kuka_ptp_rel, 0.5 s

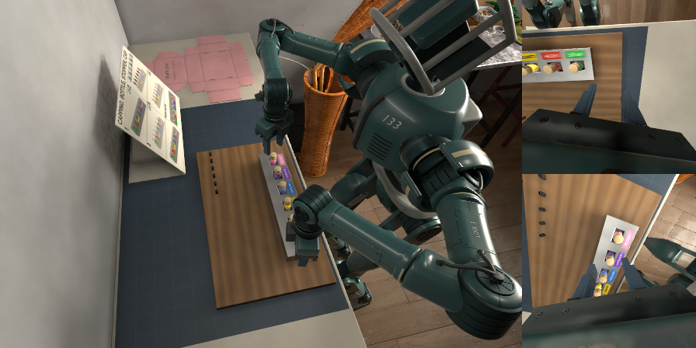R joints 96 40 -88 122 -83 92 141, 359 -117 159, 0 1 -100, -85 -53 -1, 45. L joints 126 58 -122 123 -75 79 -138, 375 241 161, 0 0 -100, 28 96 0, 45. Torso joints 369. Base. Camera 551 572 914, -14 -61 -78, -98 22 0

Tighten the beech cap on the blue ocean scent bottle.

R: PTP_REL {A1 0.14, A2 0.13, A3 0.13, A4 -0.03, A5 0.38, A6 0.27, A7 -0.43}
L: PTP_REL {A1 0.03, A2 -0.02, A3 0.01, A4 0.05, A5 0.00, A6 0.01, A7 0.06}
